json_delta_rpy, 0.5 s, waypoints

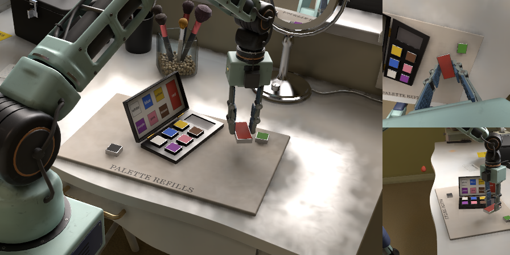R 633 -167 78, 0 0 -100, 48 -88 1, 36. Base. Camera -464 -467 812, 77 31 -55, 39 -92 5

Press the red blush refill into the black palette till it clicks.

{"arm": {"position": {"x": 39.2, "y": 89.7, "z": -1.5}, "rotation": {"roll": 0.0, "pitch": 0.4, "yaw": 30.1}, "grip": 0.19}}
